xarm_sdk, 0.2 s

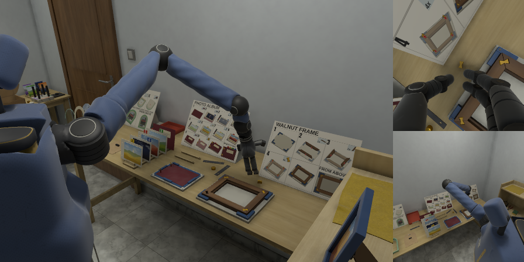R 299 -940 90, 9 -27 -96, -91 37 -19, 19, tips 0 -21 176, 15 20 178, -15 20 178. Base. Camera -906 -435 874, 90 -17 -41, -20 -98 -4
arm.set_servo_cartesian([298.7, -940.3, 89.9, -168.7, -12.3, -114.5])
arm.set_gripper_position(107)
arm.move_thumb(0.0, -21.4, 176.2)
arm.move_index(15.2, 20.0, 178.0)
arm.move_middle(-15.2, 20.4, 177.8)
base.move(0.0, 0.0, 0.0)

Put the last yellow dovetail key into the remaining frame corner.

arm.set_servo_cartesian([294.8, -965.8, 79.2, -175.3, -4.7, -117.0])
arm.set_gripper_position(108)
arm.move_thumb(0.0, -21.5, 176.2)
arm.move_index(15.2, 19.8, 178.1)
arm.move_middle(-15.2, 20.5, 177.8)
base.move(0.0, 0.1, 0.0)
